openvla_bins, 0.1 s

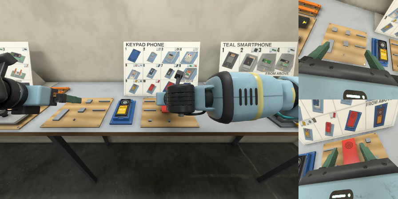R 82 -3 470, 0 -1 100, 100 0 0, 68. L -312 4 351, 0 11 99, 100 -1 0, 110. Base. Head 0 35. Camera 316, 0 -82 -58

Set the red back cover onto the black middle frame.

128 132 131 128 128 128 149 128 128 128 128 128 128 255 128 128 128 128 128
